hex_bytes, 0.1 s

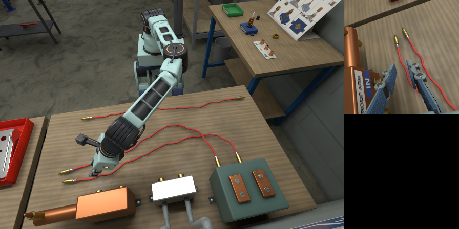R -295 621 198, -57 82 -6, -11 0 99, 29. Base. Camera 1592, -1 82 57, 100 2 0

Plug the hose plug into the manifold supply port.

800800800800800800CAF81F74C800
